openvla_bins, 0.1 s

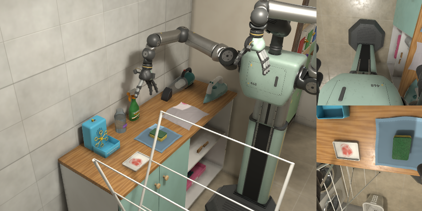R -83 -67 1926, -12 96 24, 54 -14 83, 126, tips 0 -76 145, 23 102 129, 0 74 147, -23 102 129. L 435 -184 1552, -1 86 51, -81 -31 50, 126, tips 0 76 145, 23 -74 147, 0 -74 147, -23 -74 147. Camera 2097, 1 -86 -51

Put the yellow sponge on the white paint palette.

128 128 131 132 127 128 255 128 128 128 128 128 128 128 128 128 128 128 128 128 128 128 128 128 128 255 128 128 128 128 128 128 128 128 128 128 128 128
